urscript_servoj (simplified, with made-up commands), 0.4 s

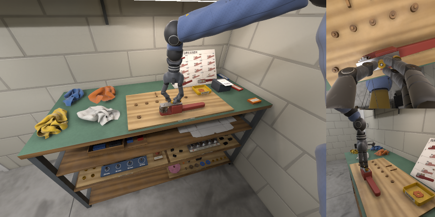R joints 129 27 -126 105 -66 28 -95, 759 -143 107, 1 0 -100, -20 -98 0, 12, tips 0 -18 177, 15 16 178, -15 16 178. Torso joints 522. Camera 142 -15 512, 79 -9 -60, -12 -99 0
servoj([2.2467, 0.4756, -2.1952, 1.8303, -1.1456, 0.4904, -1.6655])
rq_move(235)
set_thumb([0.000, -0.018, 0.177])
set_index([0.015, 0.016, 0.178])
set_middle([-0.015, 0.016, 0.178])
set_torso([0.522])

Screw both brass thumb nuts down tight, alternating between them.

servoj([2.2073, 0.4941, -2.1394, 1.8199, -1.2026, 0.4659, -0.9106])
rq_move(255)
set_thumb([0.000, -0.013, 0.175])
set_index([0.015, 0.013, 0.177])
set_middle([-0.015, 0.013, 0.177])
